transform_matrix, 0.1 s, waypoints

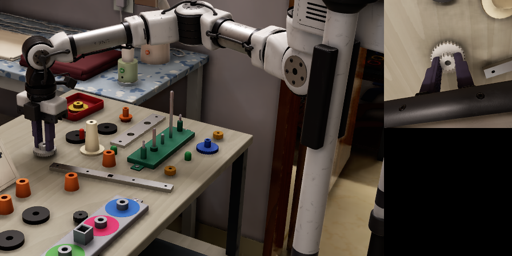R 774 279 27, 0 1 -100, -96 -29 0, 22. Base. Camera -397 1015 716, 62 -66 -43, -71 -70 4
matrix: 0.294 -0.956 0.000 0.774 -0.956 -0.294 0.007 0.279 -0.007 -0.002 -1.000 0.027; gripper: 0.022
base: 0.000 0.000 0.000

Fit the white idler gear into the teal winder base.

matrix: 0.294 -0.956 0.005 0.773 -0.956 -0.294 0.004 0.276 -0.002 -0.005 -1.000 0.062; gripper: 0.000
base: 0.001 0.000 0.000
